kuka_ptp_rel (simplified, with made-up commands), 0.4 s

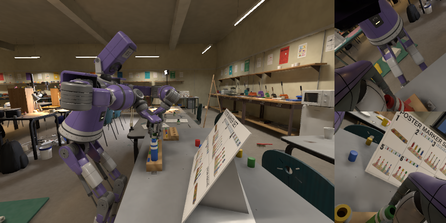R joints 109 59 -91 134 45 -89 95, 455 -194 947, 0 0 -100, 95 -31 0, 15, tips 17 26 124, 15 66 125, 7 45 63, -10 43 56. L joints 112 8 -92 72 122 -98 -108, 422 -37 946, 0 0 -100, 99 11 0, 15, tips 16 -26 124, 15 -66 126, 6 -45 63, -10 -43 56. Torso joints 424. Base. Camera 642 -903 1181, -17 97 -15, 99 17 -1

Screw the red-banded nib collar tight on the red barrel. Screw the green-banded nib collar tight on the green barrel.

R: PTP_REL {A1 -0.09, A2 -0.02, A3 -0.05, A4 0.11, A5 -0.13, A6 -0.05, A7 0.13}
R: GRIP(0.2)
R: SET_thumb({thumb_x -1.8, thumb_y -11.1, thumb_z 3.7})
R: SET_index({index_x -2.2, index_y 11.1, index_z 3.5})
L: PTP_REL {A1 -0.05, A2 0.09, A3 -0.01, A4 0.16, A5 -0.05, A6 0.07, A7 0.04}
L: GRIP(1.1)
L: SET_thumb({thumb_x 0.4, thumb_y 13.8, thumb_z 3.2})
L: SET_index({index_x -2.5, index_y -13.2, index_z 4.0})
